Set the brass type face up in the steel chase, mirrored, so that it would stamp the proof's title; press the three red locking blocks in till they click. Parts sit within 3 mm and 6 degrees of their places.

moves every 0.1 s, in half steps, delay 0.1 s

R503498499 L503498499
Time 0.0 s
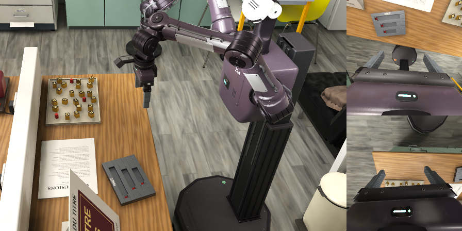C540 R495740639500600500529500404110e555660684 L493723539500600500471500596110e568653515

R503492499 L503494499
R503478499e497480497 L504480499e497484503
R503462499e497464497 L505464497e496466501
R504456499e495456496 L505454497e495460503
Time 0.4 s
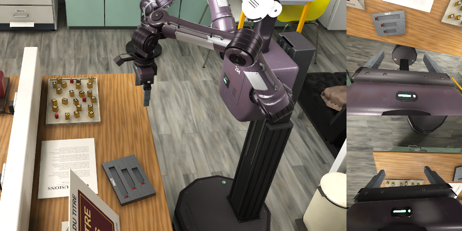C540 R494735639500600500529500404110e556656684 L493718539500600500471500596110e568649515

R504458499e495458496 L505458497e494462504
R503466499e492462498 L503468499e494466500
R503482499 L503484499e494482500
L503496499
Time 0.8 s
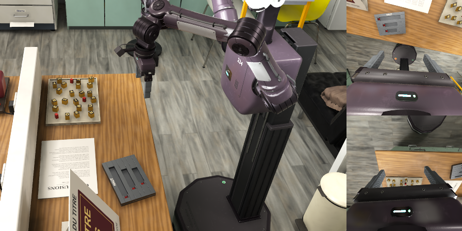C540 R495729639500600500529500404110e556649684 L493712539500600500471500596110e568642515

hold
hold
hold
hold
B502497506
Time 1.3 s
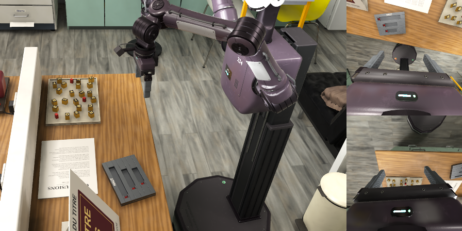C540 R495729639500600500529500404110e556649684 L493712539500600500471500596110e568642515

B507492520
B514485536
B520479549
B524475559
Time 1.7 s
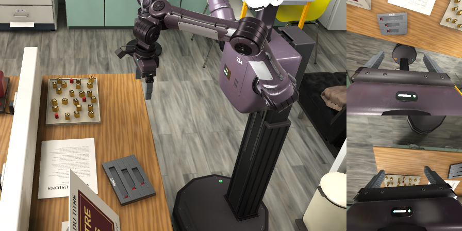C540 R486728633500600500536500407110e539649681 L493711533500600500464500593110e568642515

B527473566
B528472569
B527472567
B524475562
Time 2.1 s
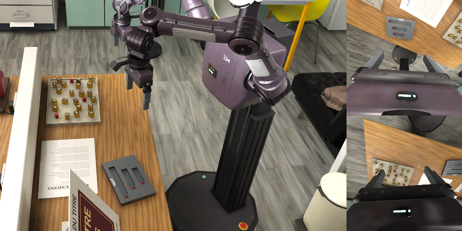C540 R463729614500600500554500416110e506649672 L490712517501600500446500584110e569642515

B521479553
B516483541
B510489527
L506498503
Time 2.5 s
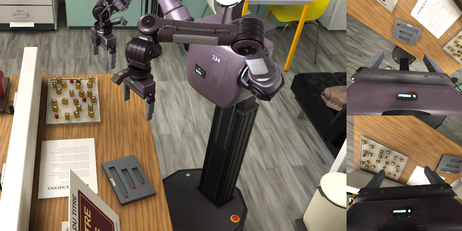C540 R450729597500600500566500425110e487649663 L491712505500600500434500575110e570642515

hold
hold
hold
hold
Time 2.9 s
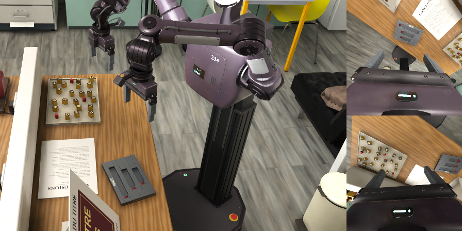C540 R451728597500600500567500425110e487649663 L492711505500600500433500575110e570642515

hold
hold
hold
hold
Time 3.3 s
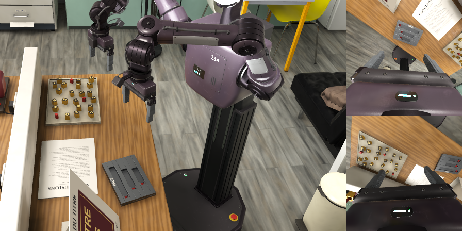C540 R450729596500600500567500425110e486649663 L491712505501600500433500575110e569642515

hold
E498501
E481505
E452513
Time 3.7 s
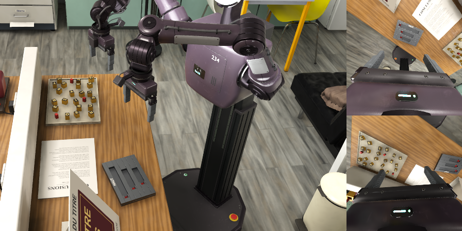C540 R450729597500600500567500425110e486649663 L492712505500600500433500575110e569642515

E419522
E396528
E391529
E406525
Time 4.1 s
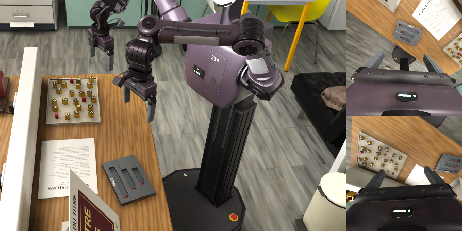C540 R450729597500600500567500425110e486649663 L491712505500600500433500575110e569642515

E437517
hold
hold
hold
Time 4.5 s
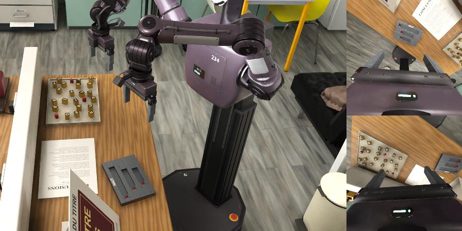C540 R450729597500600500567500425110e486649663 L491712505500600500433500575110e569642515

hold
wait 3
R502498500
R500498504498502500500
R497496508498504500500
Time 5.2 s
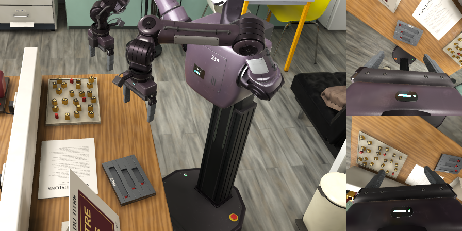C540 R450729597500600499566499425110e486649663 L491712505500600500433500575110e569642515

R492496513496506502500
R488496517494508501500
R485496522492510499500e506508519
R481496526490512499500e509510523
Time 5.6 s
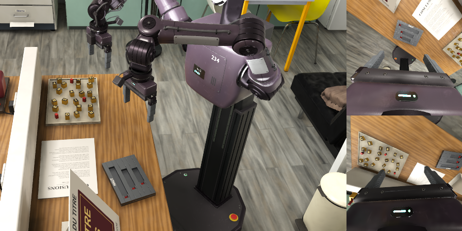C540 R447728600500600495562496421110e487651668 L491712505500600500433500575110e569642515

R481496528490514499500e507518527
R480500532488516499500e506524531
R478504534486516498500e506528535
R478508536486516496500e504532537
